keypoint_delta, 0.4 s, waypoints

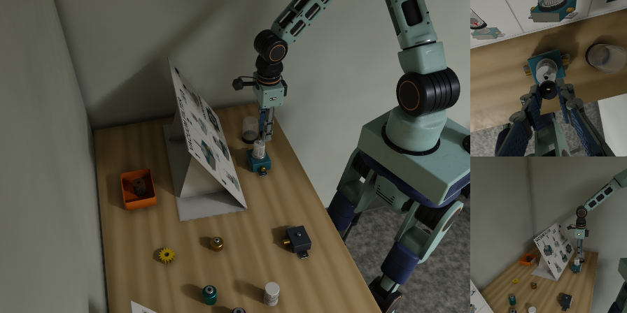R 93 869 994, 0 100 0, -25 0 97, 25. Camera 1001, 0 70 71, 100 -1 0

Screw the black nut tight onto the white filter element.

R489513495491499525504499477
